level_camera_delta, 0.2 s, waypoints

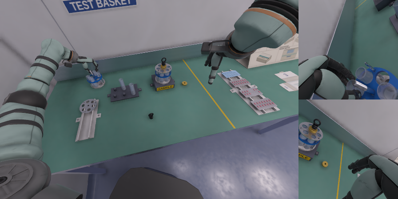R 199 234 290, 0 100 0, 25 0 97, 81, tips 13 -10 103, 18 89 104, 3 90 105. L -378 381 531, 2 100 0, -70 1 -71, 18, tips 13 -23 105, 19 -53 106, 3 -54 105. Base. Camera 464, -5 80 60, 100 6 0

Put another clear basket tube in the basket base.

R500500500 L500500500500500500486t500496499i499503500m500501500 B500500500
